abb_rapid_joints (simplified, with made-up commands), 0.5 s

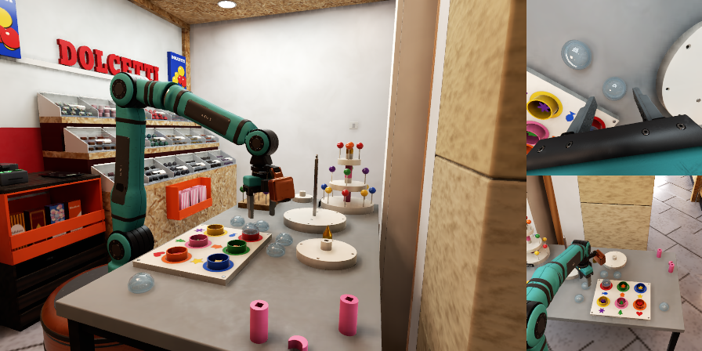R joints -17 0 113 0 67 40, 605 170 836, 0 0 -100, 38 93 0, 65. Camera 1222 -545 1101, -64 75 -15, 76 65 1
MoveAbsJ [-17.4,0.0,113.1,0.0,66.7,39.5], v10, fine, tool0;
g_MoveTo 64.5;

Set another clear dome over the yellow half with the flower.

MoveAbsJ [-17.5,0.4,114.1,-0.1,65.4,39.5], v10, fine, tool0;
